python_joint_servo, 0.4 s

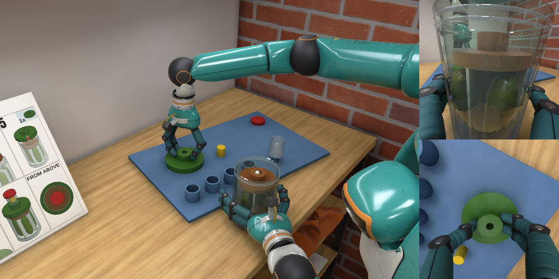R joints 75 50 -69 59 86 -82 34, 578 -314 45, 0 0 -100, 98 -18 0, 38, tips 0 -27 146, 12 28 146, -12 28 147. L joints 16 9 -51 101 24 -12 80, 363 -186 60, 51 -86 -3, -86 -51 1, 122, tips 0 70 145, 12 -69 147, -12 -69 147. Torso joints 487. Base. Camera 265 471 609, 25 -81 -53, -95 -31 2
right.servo_j([1.313, 0.879, -1.201, 1.030, 1.497, -1.422, 0.588])
right.gripper.move(0.038)
right.move_thumb(0.000, -0.027, 0.146)
right.move_index(0.012, 0.028, 0.146)
right.move_middle(-0.012, 0.028, 0.147)
left.servo_j([0.286, 0.150, -0.886, 1.764, 0.410, -0.205, 1.388])
left.gripper.move(0.122)
left.move_thumb(0.000, 0.070, 0.145)
left.move_index(0.012, -0.069, 0.147)
left.move_middle(-0.012, -0.069, 0.147)
torso.move(0.487)
base.move(0.000, 0.000, 0.000)

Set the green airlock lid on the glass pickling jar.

right.servo_j([1.319, 0.888, -1.198, 1.044, 1.499, -1.433, 0.595])
right.gripper.move(0.019)
right.move_thumb(0.000, -0.003, 0.137)
right.move_index(0.012, 0.010, 0.141)
right.move_middle(-0.012, 0.009, 0.141)
left.gripper.move(0.114)
left.move_thumb(0.000, 0.065, 0.145)
left.move_index(0.012, -0.065, 0.147)
left.move_middle(-0.012, -0.064, 0.147)
